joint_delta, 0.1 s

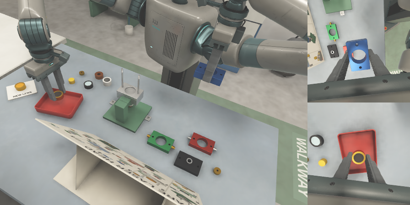R joints 117 26 -116 98 -68 75 -43, 609 -118 920, 0 0 -100, 96 28 0, 39. L joints 152 66 -99 136 -38 104 1, 280 316 1119, 0 0 -100, -96 -29 0, 55. Torso joints 578. Camera 791 497 1495, -54 -41 -73, -68 73 9

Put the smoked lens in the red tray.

R473498484510471469513462 L501499500499501501500490
